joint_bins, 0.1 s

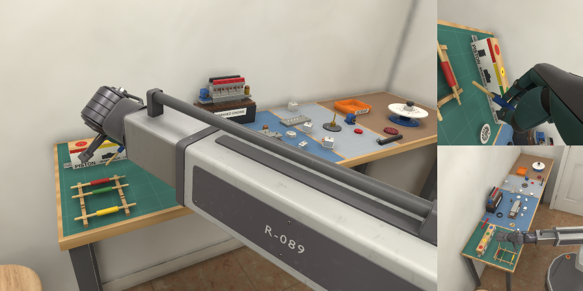R joints -40 92 101 -40 -50 9, 664 373 107, 44 -38 -82, 80 58 15, 8, tips 16 37 121, 23 60 122, 6 59 123, -8 28 64, -17 31 56. Torso joints 522. Base. Camera -29 282 475, 86 -18 -48, -18 -98 4

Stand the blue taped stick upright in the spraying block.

129 127 129 118 134 121 0 128 128 128 128 128 128 128 128 128 128 128 128 128 128 128 128 128 128 128
